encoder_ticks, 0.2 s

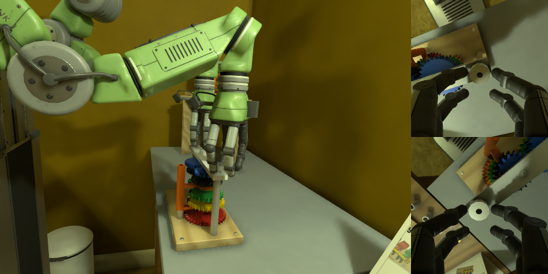R joints -4 -52 79 88 67 -155 23, 349 -176 184, 0 1 -100, 68 74 0, 33, tips 19 -25 146, 18 25 146, -18 24 146, -18 -24 146. L joints -25 -44 88 68 59 -146 -31, 371 59 184, -1 0 -100, 43 90 -1, 34, tips 19 25 146, 18 -25 147, -18 -24 146, -18 24 146. Torso joints 787. Base. Camera 146 -605 335, 33 92 -20, 94 -33 5
1999,1459,2949,3051,2806,281,2315,33,19,-25,146,18,25,146,-18,24,146,-18,-24,146,1761,1546,3046,2823,2720,385,1692,34,19,25,146,18,-25,147,-18,-24,146,-18,24,146,787,0,0,2048

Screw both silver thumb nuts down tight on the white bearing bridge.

1977,1472,2951,3034,2797,285,2013,34,19,-25,146,18,25,146,-18,25,146,-18,-25,146,1771,1541,3042,2831,2708,389,1993,33,19,24,146,18,-25,147,-18,-25,146,-18,25,146,789,0,0,2048
